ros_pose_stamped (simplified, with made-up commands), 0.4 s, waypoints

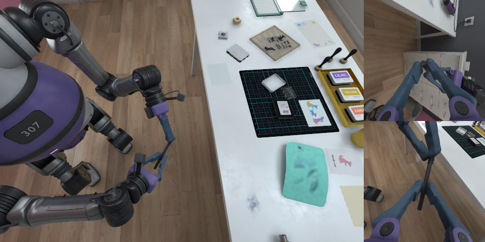R 522 203 99, -14 80 -59, 99 16 -2, 7. L 503 276 131, 73 -34 -59, 55 -22 80, 10. Camera 669 141 706, -27 33 -91, 76 65 0
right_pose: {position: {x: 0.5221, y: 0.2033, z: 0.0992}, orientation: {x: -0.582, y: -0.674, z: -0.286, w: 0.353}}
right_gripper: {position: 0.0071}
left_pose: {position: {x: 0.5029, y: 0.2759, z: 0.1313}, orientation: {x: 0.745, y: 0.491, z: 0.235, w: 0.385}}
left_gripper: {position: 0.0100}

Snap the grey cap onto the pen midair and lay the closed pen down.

right_pose: {position: {x: 0.5226, y: 0.2023, z: 0.0995}, orientation: {x: -0.583, y: -0.674, z: -0.286, w: 0.353}}
right_gripper: {position: 0.0223}
left_pose: {position: {x: 0.5029, y: 0.2763, z: 0.1315}, orientation: {x: 0.745, y: 0.492, z: 0.236, w: 0.384}}
left_gripper: {position: 0.0003}
